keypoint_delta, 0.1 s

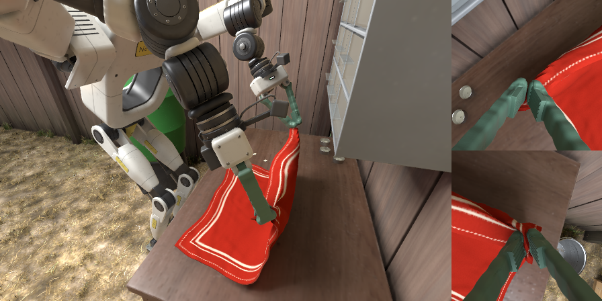R 57 293 276, 41 89 -22, 12 -29 -95, 2. L 188 267 588, 50 76 -41, -85 33 -41, 1. Camera 463, -2 51 86, 100 3 0

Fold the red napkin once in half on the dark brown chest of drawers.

R482502508490504500490508508 L481509508488509505497507508
